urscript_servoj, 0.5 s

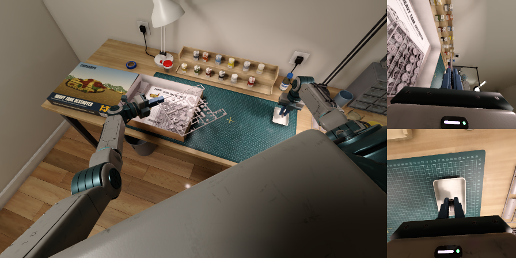R joints 10 48 51 50 -74 17, 435 -725 44, 0 0 -100, -72 -69 0, 11. L joints 40 -15 29 77 -67 -21, 698 -150 173, 14 -98 -15, -4 -16 99, 4. Torso joints 882. Camera 117 -34 828, 48 -23 -85, -44 -90 0
servoj([0.1815, 0.8375, 0.8936, 0.8665, -1.2932, 0.2999]) # right
rq_move(229) # right
servoj([0.7054, -0.2533, 0.5085, 1.3482, -1.1674, -0.3684]) # left
rq_move(247) # left
set_torso([0.882])

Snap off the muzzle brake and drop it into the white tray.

servoj([0.2072, 0.8160, 0.8427, 0.8450, -1.2715, 0.2740]) # right
rq_move(240) # right
servoj([0.7063, -0.2532, 0.5060, 1.3504, -1.1675, -0.3689]) # left
rq_move(255) # left
